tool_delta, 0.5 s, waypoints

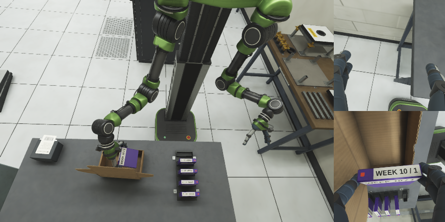R -159 899 229, 29 96 -1, 4 0 100, 96, tips 0 -56 145, 12 57 147, -12 57 147. L 625 864 323, 5 74 -67, -100 -1 -8, 126, tips 0 75 145, 12 -74 147, -12 -74 147. Base. Camera 1930, 8 86 51, 100 -10 0

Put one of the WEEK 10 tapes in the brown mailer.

R525487595501500501485t500525500i500479500m500479500 L500500500 B500500500
